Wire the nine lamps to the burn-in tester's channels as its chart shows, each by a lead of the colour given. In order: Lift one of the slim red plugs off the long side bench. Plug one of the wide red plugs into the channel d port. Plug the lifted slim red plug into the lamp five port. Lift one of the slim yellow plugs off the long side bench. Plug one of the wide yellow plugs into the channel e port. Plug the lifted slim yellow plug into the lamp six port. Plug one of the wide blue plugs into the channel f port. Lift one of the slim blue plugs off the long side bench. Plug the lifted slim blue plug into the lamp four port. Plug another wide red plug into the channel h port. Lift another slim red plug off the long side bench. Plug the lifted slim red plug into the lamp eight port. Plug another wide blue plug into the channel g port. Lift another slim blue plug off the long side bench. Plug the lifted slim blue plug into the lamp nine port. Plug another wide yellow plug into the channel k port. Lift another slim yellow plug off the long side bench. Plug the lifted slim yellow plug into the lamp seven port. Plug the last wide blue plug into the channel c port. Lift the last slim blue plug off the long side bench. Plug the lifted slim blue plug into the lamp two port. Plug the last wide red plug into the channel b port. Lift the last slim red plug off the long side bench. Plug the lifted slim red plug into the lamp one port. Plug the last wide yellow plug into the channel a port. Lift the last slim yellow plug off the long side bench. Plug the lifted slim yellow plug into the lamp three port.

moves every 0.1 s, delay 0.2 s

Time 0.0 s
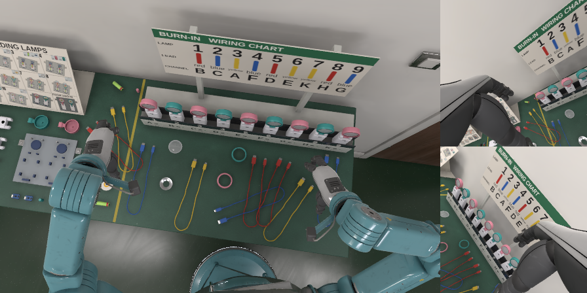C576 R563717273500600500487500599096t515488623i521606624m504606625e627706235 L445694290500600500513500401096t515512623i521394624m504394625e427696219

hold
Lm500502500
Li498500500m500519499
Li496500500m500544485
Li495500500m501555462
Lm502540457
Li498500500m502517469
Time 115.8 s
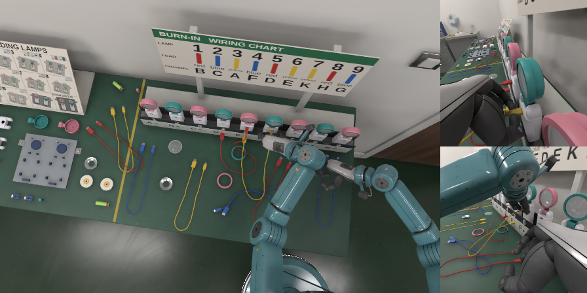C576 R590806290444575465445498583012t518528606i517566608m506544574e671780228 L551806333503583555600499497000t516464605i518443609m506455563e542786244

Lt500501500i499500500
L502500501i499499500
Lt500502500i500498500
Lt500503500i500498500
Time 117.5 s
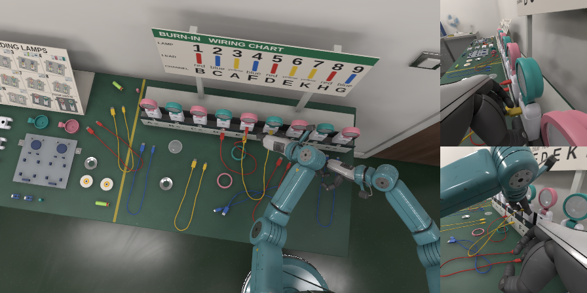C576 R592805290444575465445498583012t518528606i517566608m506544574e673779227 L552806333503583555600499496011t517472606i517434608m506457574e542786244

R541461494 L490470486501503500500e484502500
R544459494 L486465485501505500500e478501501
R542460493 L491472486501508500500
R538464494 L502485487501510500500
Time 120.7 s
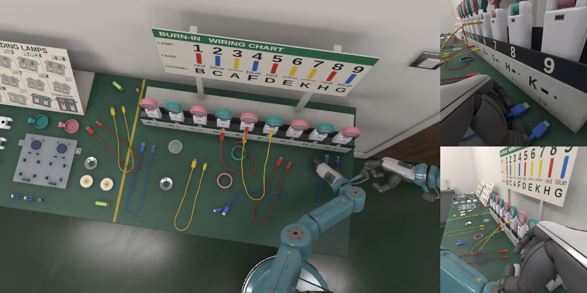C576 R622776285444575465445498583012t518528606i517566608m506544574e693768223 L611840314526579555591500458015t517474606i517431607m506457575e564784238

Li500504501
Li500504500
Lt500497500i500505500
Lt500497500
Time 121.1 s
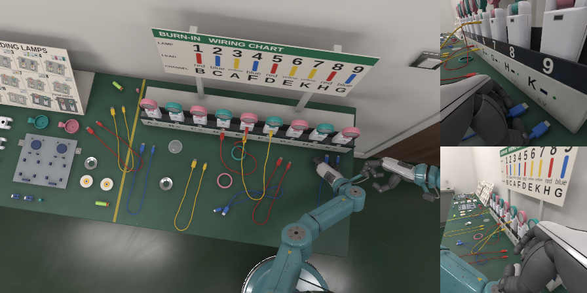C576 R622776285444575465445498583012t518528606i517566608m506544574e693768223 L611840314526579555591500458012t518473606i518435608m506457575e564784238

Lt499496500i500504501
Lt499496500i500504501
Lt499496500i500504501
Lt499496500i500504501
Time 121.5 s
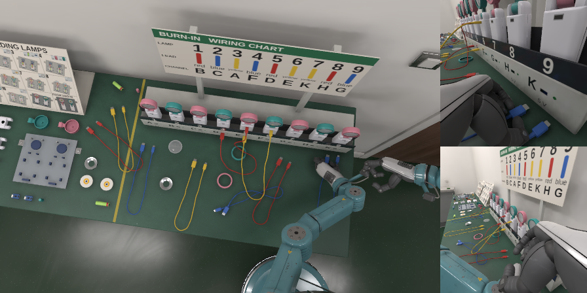C576 R622776285444575465445498583012t518528606i517566608m506544574e693768223 L610841314525579555591500458007t518470606i518439607m506457575e564784238

Lt499499499i500501499m500500499
Lt500497498i501503498m500500497
L500505499i501504498
L500502499m500500497
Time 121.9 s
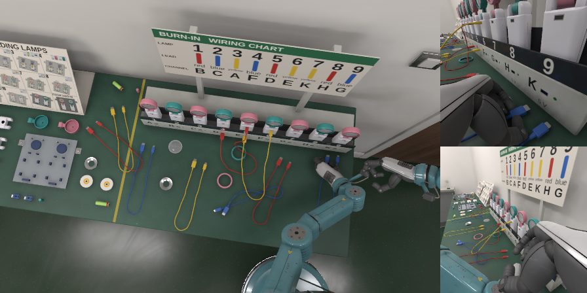C576 R622776285444575465445498583012t518528606i517566608m506544574e693768223 L610841314525579555591500458005t519468606i518440607m506457573e564784238

L500498499m500500497
L500490499t499498499m500500497e493495508
L500481500m500500497e489490513
L500479500t499499499i500503499m500500497e490489513
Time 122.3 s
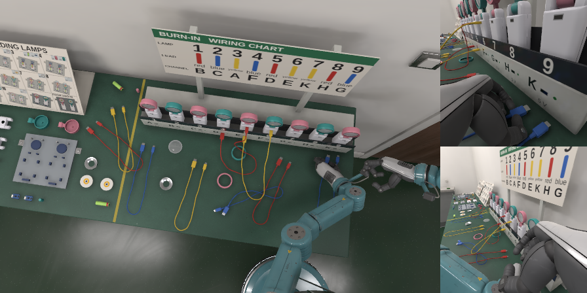C576 R622776285444575465445498583012t518528606i517566608m506544574e693768223 L611839314525580555591500458004t518467606i519440608m506457569e563783240

L500483500e493492509
L500490500t500500499m500499499
hold
Lm500500501
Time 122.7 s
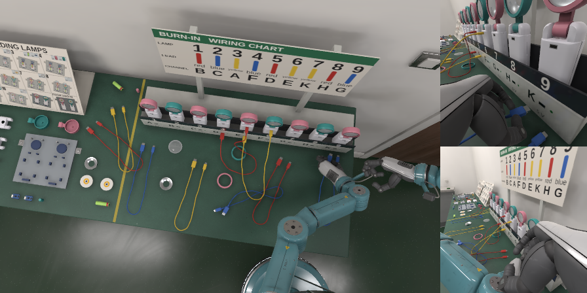C576 R622776285444575465445498583012t518528606i517566608m506544574e693768223 L611832314525580555591500458004t518467606i518440608m507457567e560780243

hold
R501500500 L500499500
R507500501500503500500 L502495497500503500500t500499500
R515499502500508500500 L504489494500507500500
R528498505500514499500 L507480488500513500500m500500499
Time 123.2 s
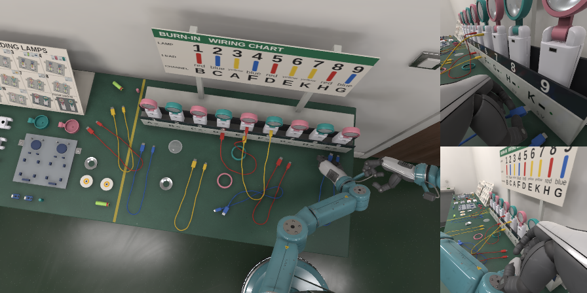C576 R623776285444575466446498584012t518528606i517566608m506544574e694768222 L611831314526580554590500457004t518468606i518440608m506456567e558780244

R540497507500520499500 L509471483500518500500
R548499508499524499500 L512464480500521499500t500498499
R552501509499526499500e529494470 L513461479500523499500i501504498m500499499e470487513
R553507509500527499500 L514460479500524500500t500497499m500499498e473483513
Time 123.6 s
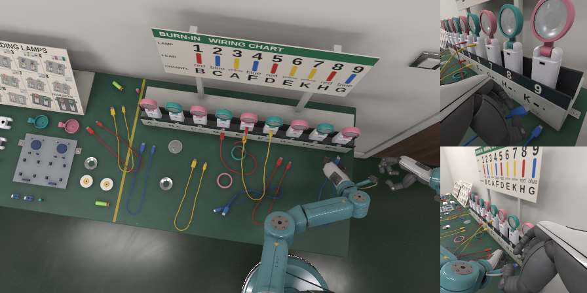C576 R636775288438576479466499594012t518528606i517566608m506544574e701768216 L614822308537580548580500439004t518468606i518440608m507456567e550780247

R553514509500527499500 L514461478500524500500t500497498i501505497m500499498e477483511
R552519509499527500500 L513463479500523500500t500496498i501506497m500500498e480484509
R552521509499527500500 L512466482500521499500m500500498e484485508
R551523509499527499500 L509475487500516499500e489488505
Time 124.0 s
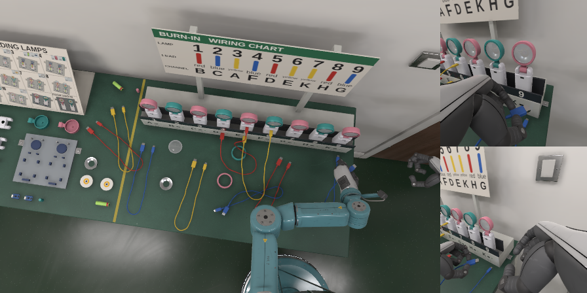C576 R661780293436576507511500599012t518528606i517566608m506544574e714767200 L621803297553579531551500414004t518467606i518440608m507455564e537772253

R551524510500527498500 L506484492500510500500
R550526510500526498500 L503492496t500499499i500504498
R549531509499526499500 Li500503498m500500501
R548536509499526499500 Lm500500502
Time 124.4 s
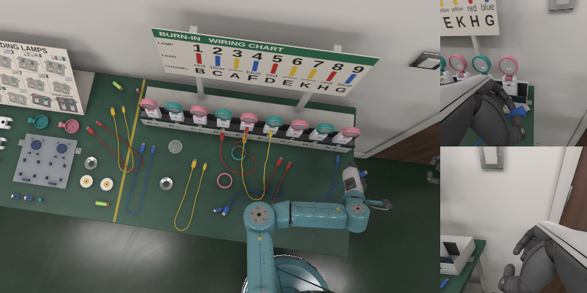C576 R681789297443577528544500590012t518528606i517566608m506544574e717767193 L624795292557579523536500407004t518467606i518440608m507455563e534768255

R546540510500525499500
R542540509500523499500 Lm500500502
R537538508499521499500
R527528506499515499500
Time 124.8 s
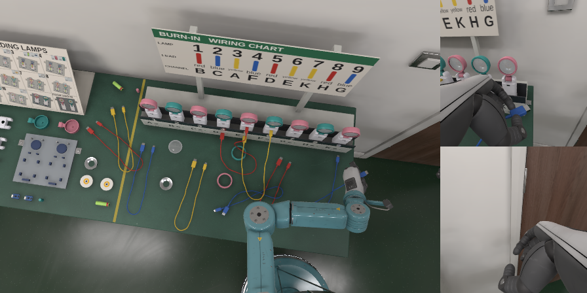C576 R704806302459578547576501565012t518528606i517566608m506544574e715774191 L624795292557579522536500407005t518467606i518440608m507455565e534768255

R517518504500510499500
R508509502500505499500
hold
hold
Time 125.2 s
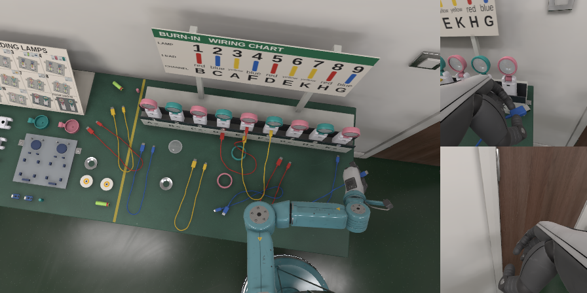C576 R713815304468579553585500552012t518528606i517566608m506544574e712778192 L624795292557579522536500407005t518467606i518440608m507455566e534768255

hold
hold
hold
hold
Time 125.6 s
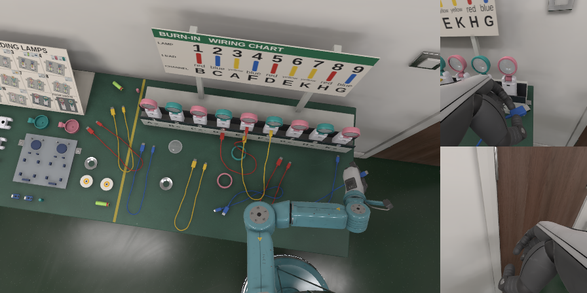C576 R713815304468579553586500552012t518528606i517566608m506544574e712778193 L624795292557579522536500407005t518467606i518440608m507455566e534768255

B500507500
B500520500
B500535500
L496500501500501499500 B501547500
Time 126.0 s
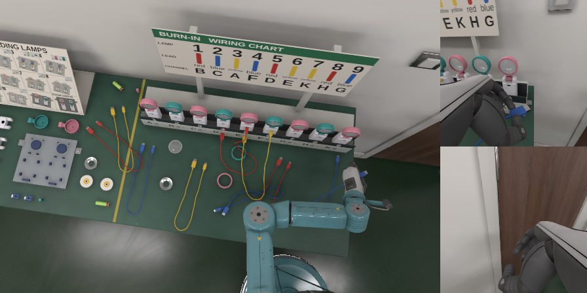C576 R710815305468579553586500552012t518528606i517566608m506544574e708778193 L621795293557579522536500407005t518467606i518440608m507455566e530768255

B501554500
B500556500
B500554500
B500548500
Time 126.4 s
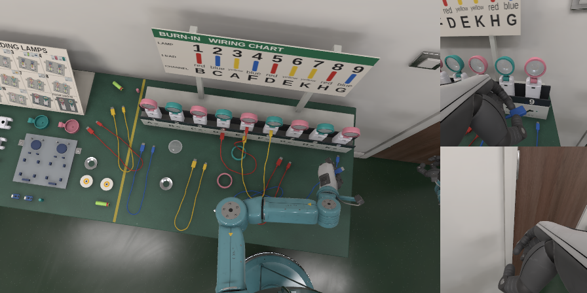C576 R686815309468579553585500552012t518528606i517566608m506544574e685778197 L598795297558579522536500407005t518467606i518440608m507455566e507768259

B501538500
B501524500
hold
hold
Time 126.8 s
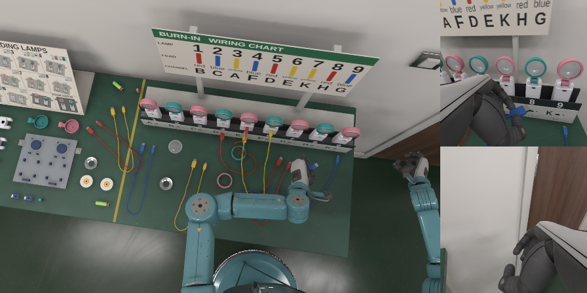C576 R669815312468579553586500552012t518528606i517566608m506544574e668778200 L580795300558578522536500407005t518467606i518440608m507455566e489768262

hold
hold
hold
hold
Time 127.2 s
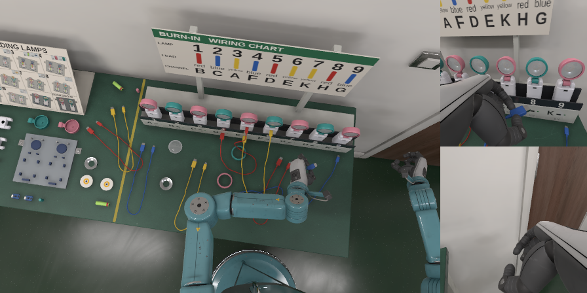C576 R670815311468579553586500552012t518528606i517566608m506544574e668778200 L581795300558579522535500407005t518467606i518440608m507455566e490768262

L501500500
hold
hold
R494501500500503500500 L496503495500501500500
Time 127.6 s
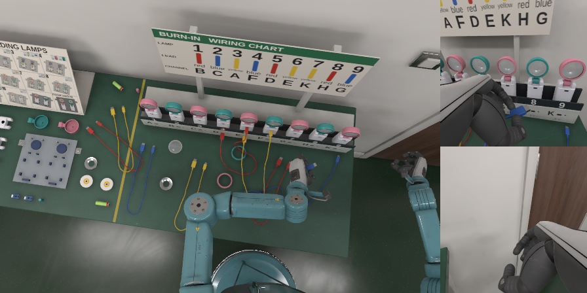C576 R670815311468579553586500552012t518528606i517566608m506544574e668778200 L581795300558579522536500407005t518467606i518440608m507455566e490768262

R486504500500507500500 L491507488500503500500
R472508500499512500500 L483514479500505500500
R460510500499517500500 L477519471500507500500
R452512499499521500500 L473521466500508500500e464511490
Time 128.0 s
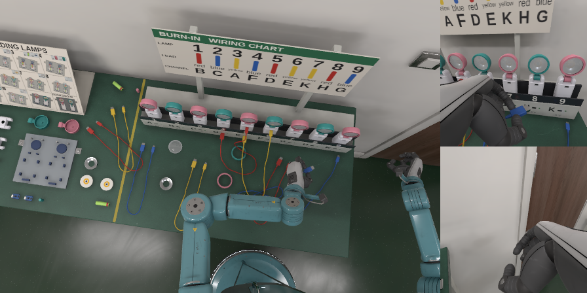C576 R664817311473579555590500543012t518528606i517566608m506544574e665782202 L577798295558579520532500405005t518467606i518440608m507455566e484771261

R449512500499523499500 L474520467500509500500t500499500i501504498e464508489
R448512500499524499500 L481516475499507500500i501505497m500500499e473506490
R447513501499524499500 L488510484499504500500t500498499i501506497m500500498e484504493
R448514501499524500500 L495505493i501505498
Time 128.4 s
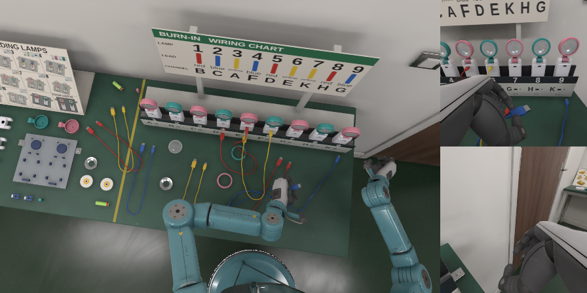C576 R643822312492580560599500512012t518528606i517566608m506544574e648792212 L567806281560579513521500402005t518468606i518440607m507455566e470775256

R451514501499522500500e443502530 L498502498t500499499i500503498
R461516500498517499500 L500500500m500500501
R474516500499512499500
R486514500500506500500 Lm500500502
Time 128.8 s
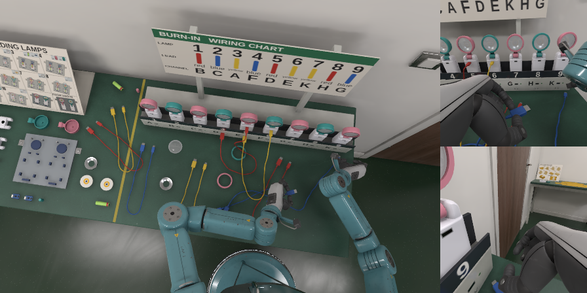C576 R626827312509580559599500484012t518528606i517566608m506544574e629795221 L565808280561579512520500402005t518468606i518440607m507455564e469776255

R495510500500502500500
hold
R500502500
hold
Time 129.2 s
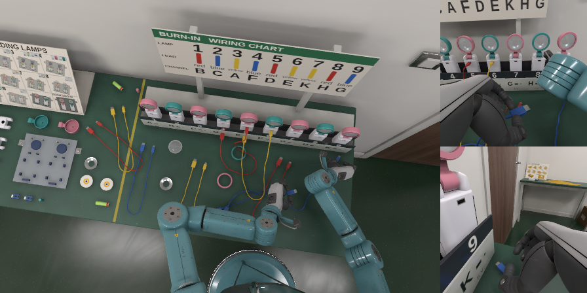C576 R621832312515581557597500476012t518528606i517566608m506544574e619794225 L565808280560579512519500402005t518468606i518440607m507455566e469775255

hold
hold
hold
R501500500
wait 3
R501503501501502500500t500503500i500499500
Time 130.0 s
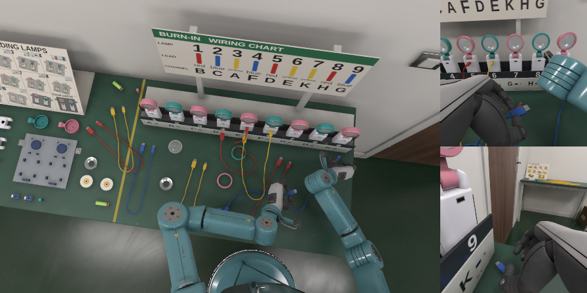C576 R621832312514581557597500476012t518528606i517566608m506544574e619795225 L565807280561579512519500402005t518468606i518440607m507455566e469775255

R501506502503505499500t500502499i501498499m500500499
R500509505506508498500t500501500i500498500m501500500
R500512507508510497500
R501514509508509497500t500502500i500497499m500500499
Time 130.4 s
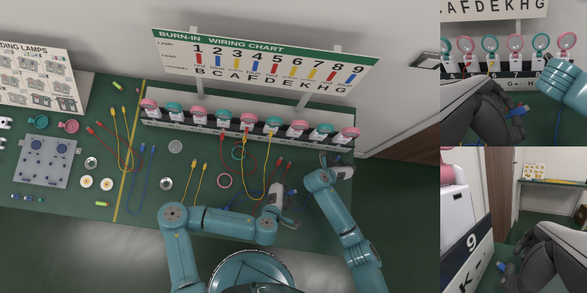C576 R621834313518579559596500471010t518530606i518565607m506544574e618794225 L565807280560579512519500402005t518468606i518440607m507455566e469775255

R502514509506506498500t500500501i500499500m500500501
R503512509503503499500t500502499i500498499m500500499e488486512
R503508508t500501500i500500501m500500501e493486511
R503505505i500499500e496491507
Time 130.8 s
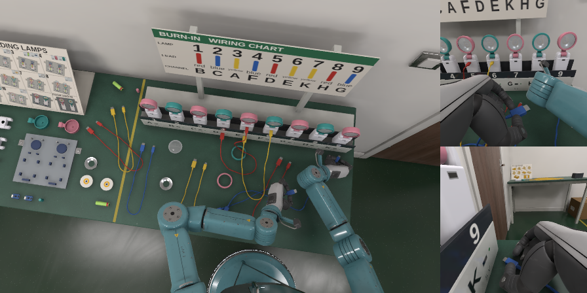C576 R622840317528572564592500460008t518530606i518563607m506544574e609791230 L565808280560579512520500402005t518468606i518440607m507455566e469775255

R502505502t500503499i500497499m500500498e497495504
Rm500500497e498498502
R501505500499500501500m500500497
Ri500498500m500500497
